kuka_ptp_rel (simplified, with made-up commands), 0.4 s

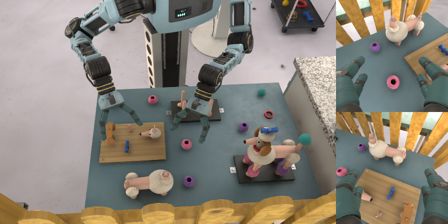R joints -44 38 44 137 53 -60 95, 401 -422 171, 72 0 -69, 0 -100 0, 112, tips 19 -66 131, 19 66 131, -19 66 131, -19 -66 131. L joints 36 -7 -55 83 20 -62 98, 496 -203 128, 44 -59 -68, -80 -60 0, 95, tips 19 55 131, 19 -56 131, -19 -56 131, -19 56 131. Torso joints 686. Base. Camera 916 -486 981, -51 25 -82, 43 90 0

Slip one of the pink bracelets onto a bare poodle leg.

L: PTP_REL {A1 -2.03, A2 -0.17, A3 -0.69, A4 -4.16, A5 -0.31, A6 5.42, A7 -1.64}
L: GRIP(64.4)
L: SET_thumb({thumb_x 0.0, thumb_y -14.3, thumb_z 0.1})
L: SET_index({index_x 0.0, index_y 13.1, index_z 0.2})
L: SET_middle({middle_x 0.0, middle_y 13.1, middle_z 0.2})
L: SET_ring({ring_x 0.0, ring_y -13.1, ring_z 0.2})
